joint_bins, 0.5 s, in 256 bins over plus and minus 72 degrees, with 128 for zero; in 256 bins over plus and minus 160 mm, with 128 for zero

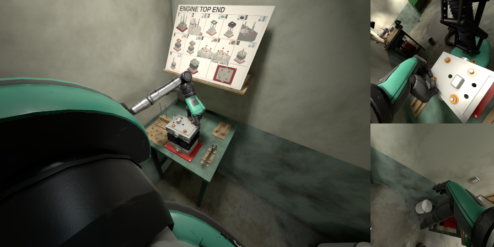R joints 18 73 28 112 78 -103 14, 378 -440 493, 0 0 -100, 100 0 0, 96, tips 15 -12 123, 21 106 124, 4 106 125, -13 107 122, -28 104 102. L joints 30 49 -18 80 90 -104 -93, 421 337 186, 1 0 -100, 26 96 0, 3, tips 18 -34 106, 18 -58 109, 6 -45 63, -10 -43 56, -22 -42 51. Torso joints 404. Base. Head 43 45. Camera 64 55 640, 51 48 -71, 68 -73 -1

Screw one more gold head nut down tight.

128 128 128 128 128 128 128 255 128 128 128 128 128 128 128 128 128 128 128 128 128 128 128 128 128 128 128 128 128 128 27 127 131 128 127 122 127 128 130 134 128 129 131 128 129 130 128 128 128 128 128 128
